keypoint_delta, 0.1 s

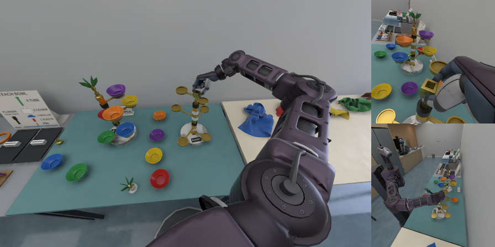R 54 342 473, -36 85 -39, -85 -12 52, 9, tips 14 25 104, 13 54 105, 5 37 53, -9 36 47, -18 35 43. Base. Head -36 49. Camera 662, 0 76 65, 100 0 0

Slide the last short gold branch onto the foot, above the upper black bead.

R500507499492498505507500496t502533484i507466481m500500500r500500500l500500500 B500500500 E500500
